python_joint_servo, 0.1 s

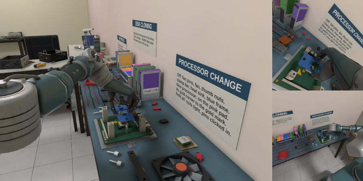R joints 80 54 -84 115 48 -75 68, 562 -149 84, 3 0 -100, 100 -4 3, 46, tips 15 17 124, 24 77 125, 6 77 125, -10 40 59, -21 40 54. Torso joints 607. Base. Camera 371 -773 429, 34 86 -38, 93 -37 -1
arm.servo_j([1.404, 0.934, -1.465, 2.005, 0.845, -1.303, 1.188])
arm.gripper.move(0.046)
arm.move_thumb(0.015, 0.017, 0.124)
arm.move_index(0.024, 0.077, 0.125)
arm.move_middle(0.006, 0.077, 0.125)
arm.move_ring(-0.010, 0.040, 0.059)
arm.move_little(-0.021, 0.040, 0.054)
torso.move(0.607)
base.move(0.000, 0.000, 0.000)

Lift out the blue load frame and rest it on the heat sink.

arm.servo_j([1.458, 0.910, -1.437, 1.965, 0.967, -1.246, 0.986])
arm.gripper.move(0.031)
arm.move_thumb(0.016, 0.029, 0.122)
arm.move_index(0.023, 0.071, 0.124)
arm.move_middle(0.006, 0.071, 0.123)
arm.move_ring(-0.010, 0.040, 0.058)
arm.move_little(-0.021, 0.040, 0.052)
